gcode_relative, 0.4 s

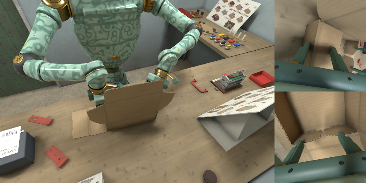R 476 -171 84, -2 0 -100, 99 -11 -2, 88. L 521 58 84, 38 -52 -77, -9 -85 53, 53. Base. Camera 880 -206 624, -59 31 -74, 40 91 6

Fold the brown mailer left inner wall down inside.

T1 G91 G1 X0.0 Y0.0 Z0.0 A0.0 B0.0 C0.0 S88.5
T2 G91 G1 X-1.1 Y-0.2 Z-7.2 A8.0 B-3.4 C0.7 S47.6
